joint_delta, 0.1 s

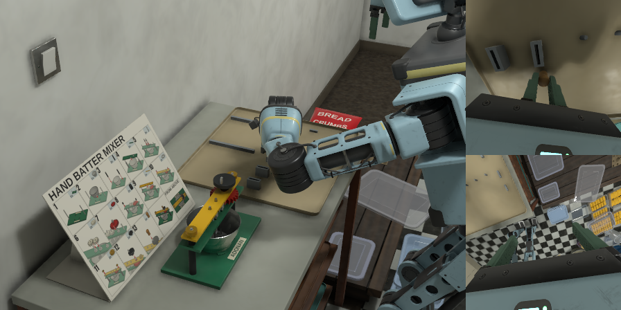R joints 10 126 26 117 126 -83 37, 383 -347 346, 0 0 -100, 0 -100 0, 110. L joints 85 31 -76 97 -113 92 51, 487 134 38, 0 0 -100, -21 -98 0, 20. Torso joints 442. Base. Camera -191 1535 1067, 43 -73 -53, -86 -52 1

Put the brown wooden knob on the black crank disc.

R500501500501500500501500 L528528526532536537508490 B500500500
